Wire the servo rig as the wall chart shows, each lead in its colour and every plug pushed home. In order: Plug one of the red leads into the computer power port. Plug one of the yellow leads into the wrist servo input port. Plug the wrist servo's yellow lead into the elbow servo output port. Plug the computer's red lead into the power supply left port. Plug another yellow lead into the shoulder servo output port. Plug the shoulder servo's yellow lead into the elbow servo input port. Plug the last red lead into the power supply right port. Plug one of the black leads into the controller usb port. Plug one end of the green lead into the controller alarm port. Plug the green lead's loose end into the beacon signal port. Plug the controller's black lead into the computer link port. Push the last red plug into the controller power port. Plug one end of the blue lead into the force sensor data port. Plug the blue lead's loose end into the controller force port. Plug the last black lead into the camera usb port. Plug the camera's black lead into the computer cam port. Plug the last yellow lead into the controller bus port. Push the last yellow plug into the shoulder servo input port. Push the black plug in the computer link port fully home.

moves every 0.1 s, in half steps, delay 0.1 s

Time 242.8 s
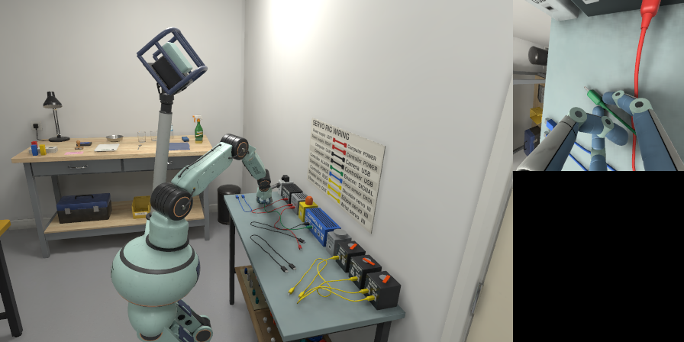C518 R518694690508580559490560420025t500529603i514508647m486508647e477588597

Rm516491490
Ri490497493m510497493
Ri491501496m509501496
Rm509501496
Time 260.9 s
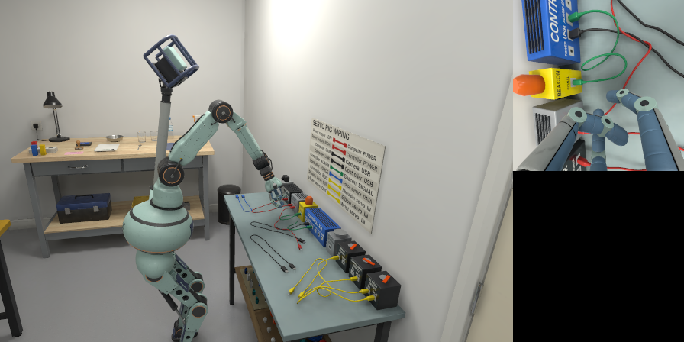C518 R540676639548584476422553533032t500528602i519511647m482511647e459555636

R525508406499524494500
R527512405497526495500
R525516410498526496500
R523520414498524496500
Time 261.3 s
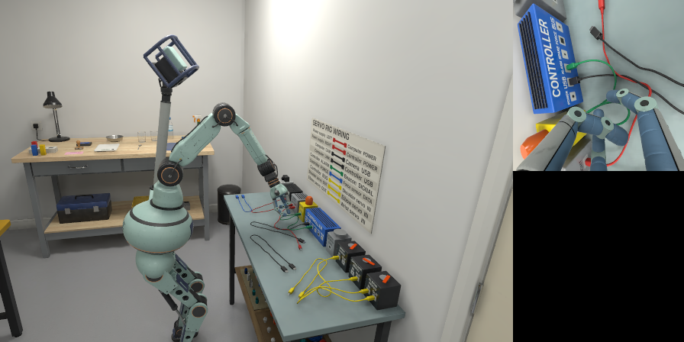C518 R545677617545582466432557547032t500528602i519511647m482511647e464558629

R522520421497520495500
R518522434498516496500
R512520451500514496500
R511514465500510496500
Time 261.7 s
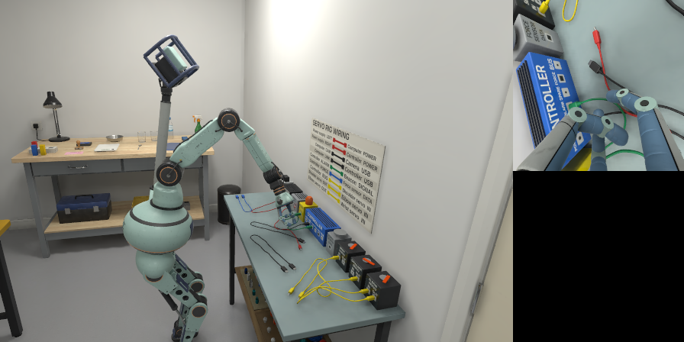C518 R550682600541581458442559557032t500528602i519511647m482511647e470563624

R506508481
hold
R500498500
hold
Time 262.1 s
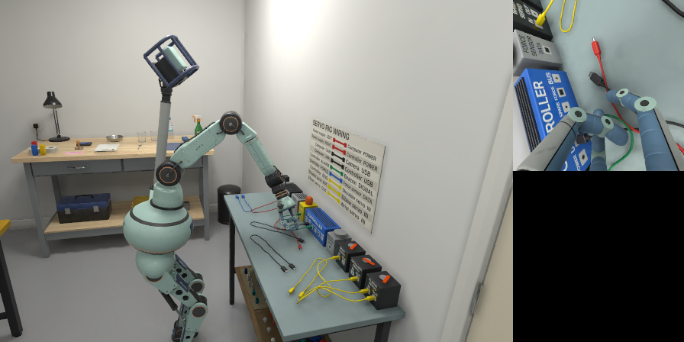C518 R551684595541580457446560559032t500528602i519511647m482511647e472565622

hold
hold
R510506484502506504500
R519510467503510505500
R524514460505512506500
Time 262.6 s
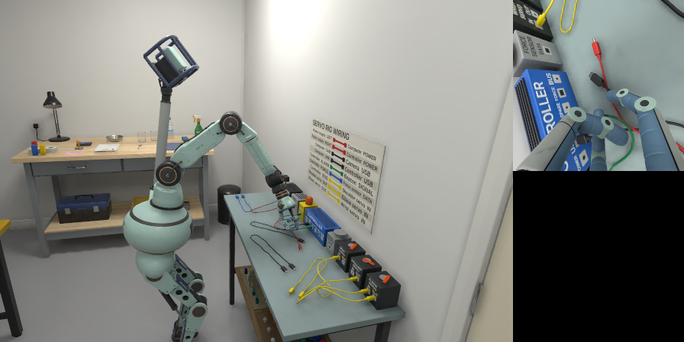C518 R552684593539581456446559560032t500528602i519511647m482511647e472566621

R523514458507512505500
R518522466505508504500
R513528477504506503500
R506526490
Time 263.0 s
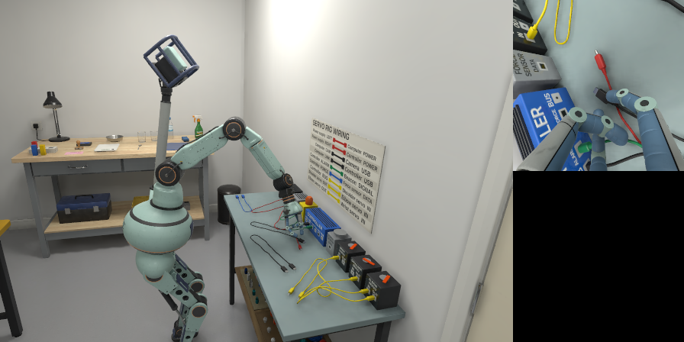C518 R556688585532584457449554567032t500528602i519511647m482511647e477572617

R501520497
R498512501
hold
R500500500
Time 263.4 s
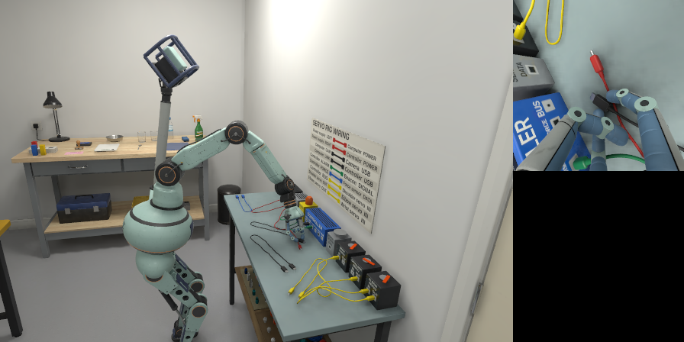C518 R557693584531585457450553568032t500528602i519511647m482511647e479575616

hold
hold
R500502500
R500504500
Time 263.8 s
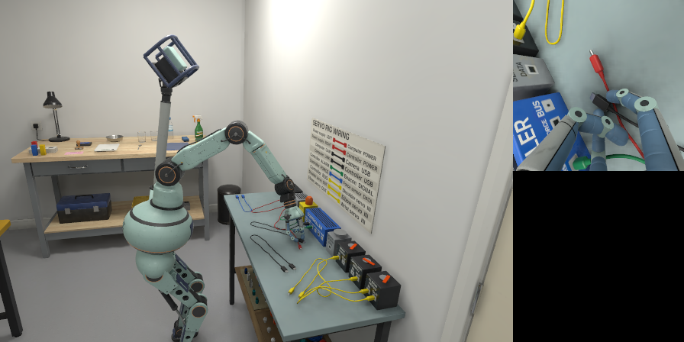C518 R557693584531585457450553568032t500528602i519511647m482511647e479575616

R500504500
R500504500
hold
R500504500
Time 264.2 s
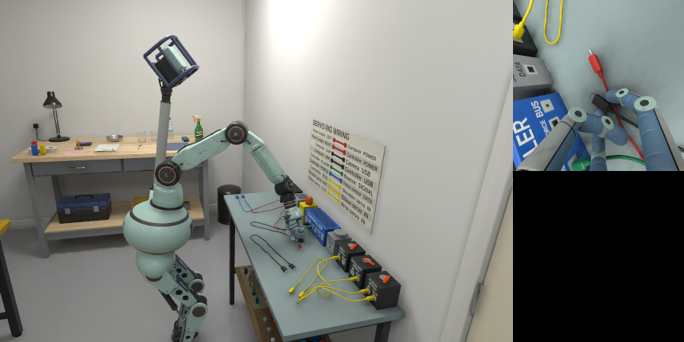C518 R557693584531585457450553568031t500528602i519510646m482511647e479576616

hold
R502504499
hold
Rm501501500
Rm506497500
Rm510495500
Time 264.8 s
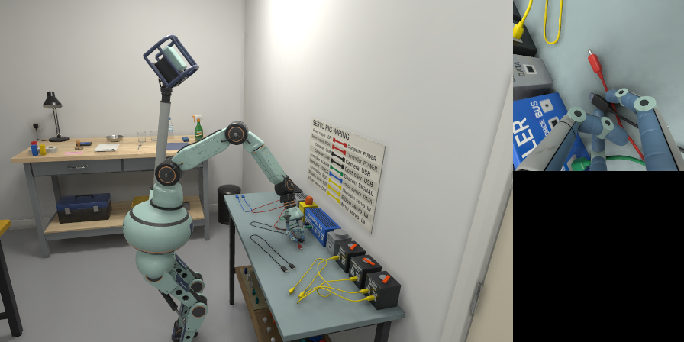C518 R557693584531585457450553568031t500528602i518509646m482510647e479576616

hold
Rm510495499
Ri499502501m508498497
Ri498503502m505500497
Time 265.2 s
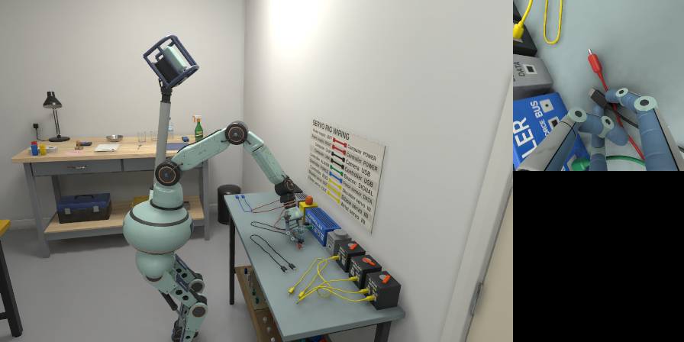C518 R557694584531585457450553568025t500528602i519509646m489505648e479576616

Ri497504502m499506498
Ri496505502m495510499
Ri496506501m495510499
Rm495508499
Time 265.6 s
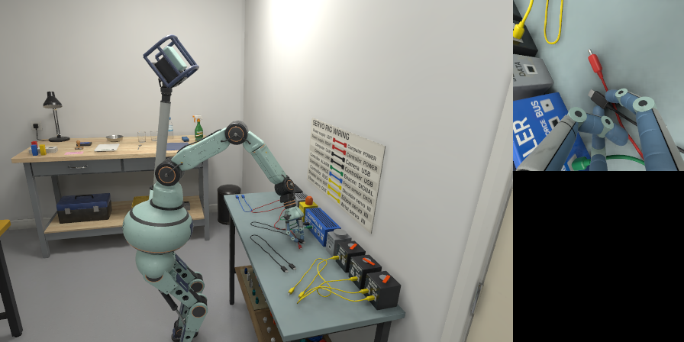C518 R557693584531585457450553568027t500528602i518510647m487509647e479576616

Ri501501499m502494500
Rm504487501
Rm503486501
Rm503496500
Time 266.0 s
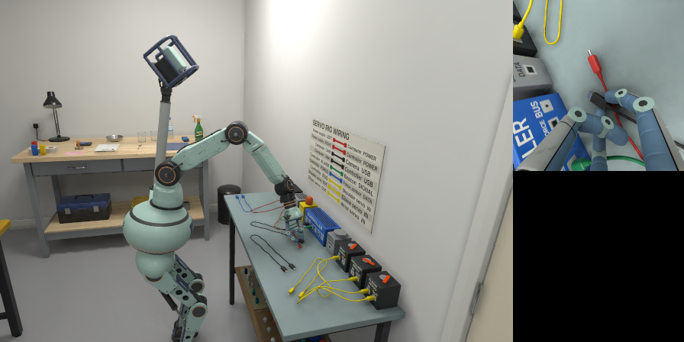C518 R557694584531585457450553568028t500528602i518509646m485508647e479576616

Rm502503499
Ri487494497m517496491
Ri482491490m519493489
Rm519494489
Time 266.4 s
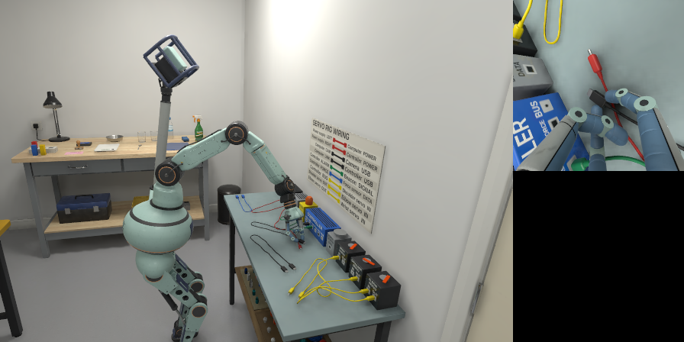C518 R557694584531585457450553568024t500528602i518508646m488503646e479576616

Rm522500488
Ri486495492m522504489
Rm521505490
Rt500500499i484494492
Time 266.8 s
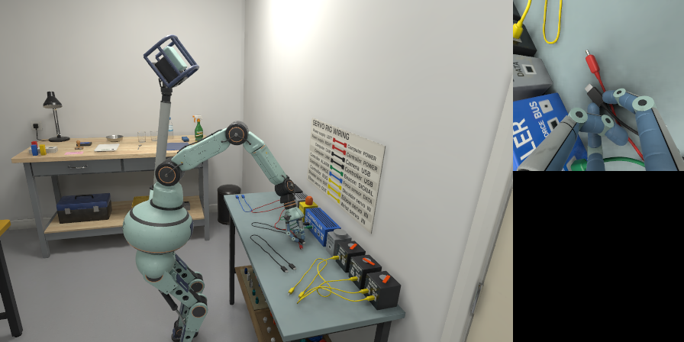C518 R557694584531585457450553568021t500528602i517506644m491497644e480576616

Rt500500498i483493491
hold
hold
hold
Rt500500501i502502499m499504499
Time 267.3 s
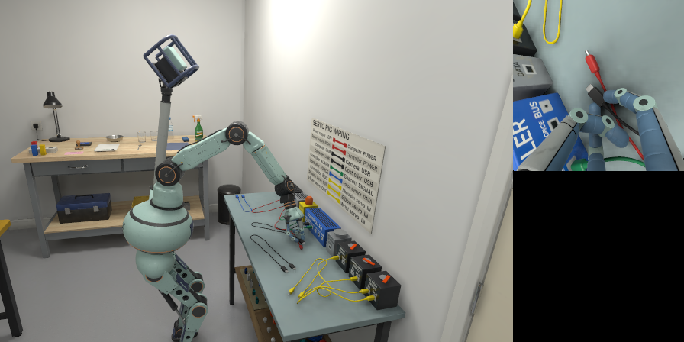C518 R557694584531585457450553568022t500528600i517507644m491498644e480576616

Rt500500502i507504499m492505499
Ri509505499m492505499
Ri507504500m491504499
Ri499501502m492507502
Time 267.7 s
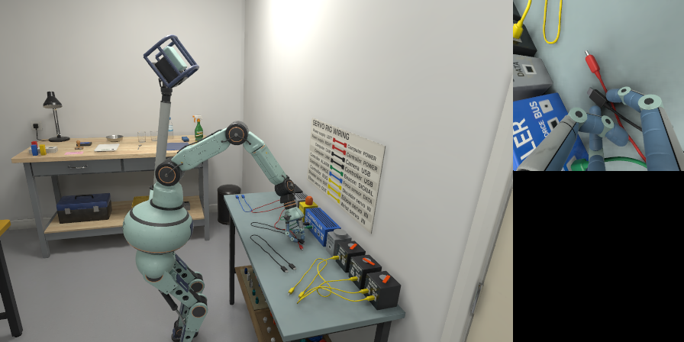C518 R557694584531585457450553568029t500528602i523510643m486502643e480576616

Rt500500499i494499503m497506504
Rt500500498i490498502
Ri490499502
Ri489500501m501500500
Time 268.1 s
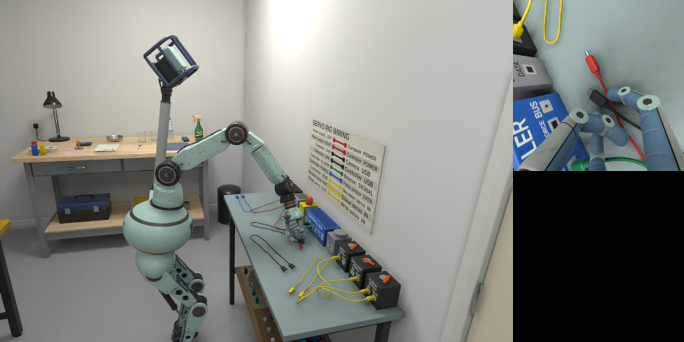C518 R557694584531585457450553568033t500528601i521510646m480509646e479576616

Rt500500501m502500500
Ri497502500m501500500
Rt500500501i504504499
Rt500500501i509504499m501501500
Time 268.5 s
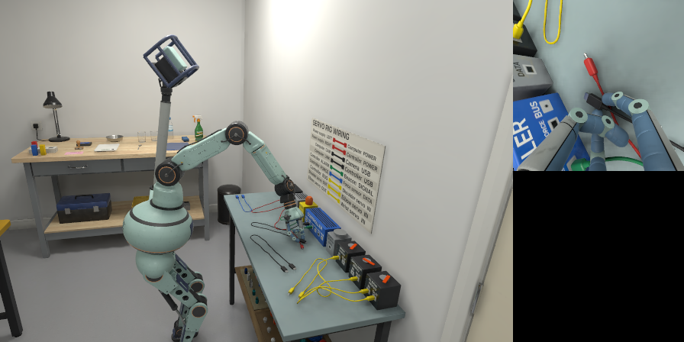C518 R557694584531585457450553568027t500528601i512508647m481509646e479576616

Ri510502498m502501500
Ri511501499
Rm501502501
Ri500500501m500502501
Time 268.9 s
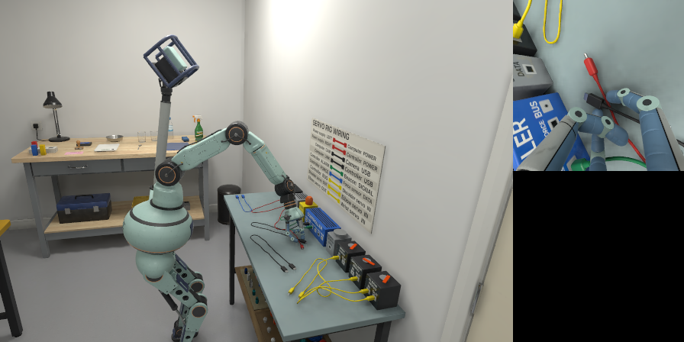C518 R557694584531585457450553568032t500528602i521511644m482509646e480576616

Ri496499501m499503501
Ri495499501m498503501
Ri494499501m497503501
Ri497500501m496503501
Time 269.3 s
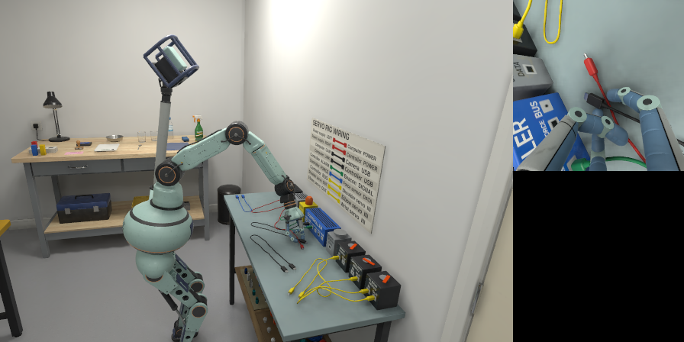C518 R557694584531585457450553568032t500528602i521510645m482509646e479576616

hold
R503500496m496503501
R507500492i501502500m496503501
R508500489i501501500m497502501
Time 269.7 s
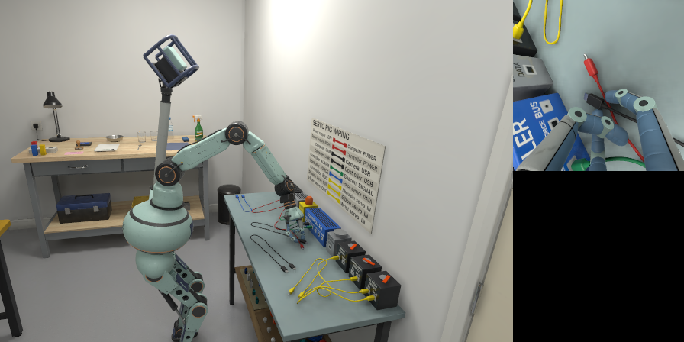C518 R557694583531585457450553568031t500528602i518510646m480510646e479576616

Ri501500500m499501501
Rm501499501
Rm503498501
Rm504497500
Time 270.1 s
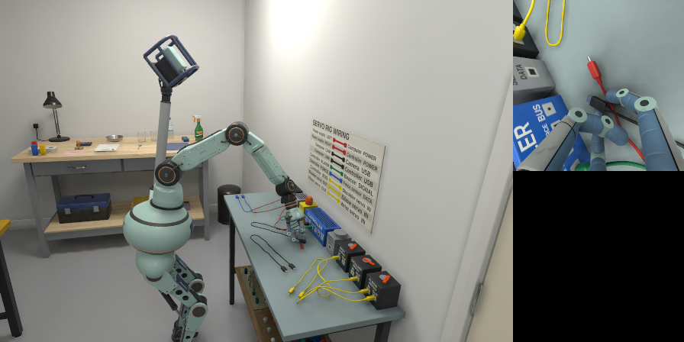C518 R558693582531585457450553568033t500528602i519510646m479510647e480576615

R500500500m505498499
Rm504499498
Rm500501499
Rm498501500
